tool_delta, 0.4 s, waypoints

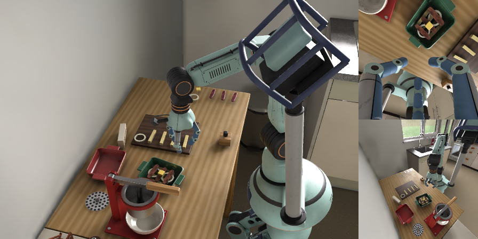R -4 922 964, 1 100 -3, 27 3 96, 46, tips 0 -31 146, 27 15 147, -27 15 146. Base. Camera 1122, -1 64 76, 100 1 0

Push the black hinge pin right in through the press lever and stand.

R444624542498501501501t500500500i500500500m500500500
